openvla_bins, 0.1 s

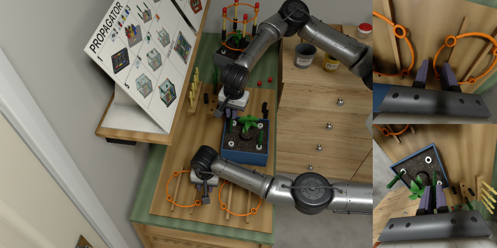R 166 -42 1137, 7 62 78, -91 -28 30, 10. L 70 226 1144, 7 63 77, -98 -11 17, 30. Base. Camera 1093, -7 -63 -77

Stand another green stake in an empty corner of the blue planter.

128 135 124 129 129 129 0 128 128 128 128 128 128 81 128 128 128
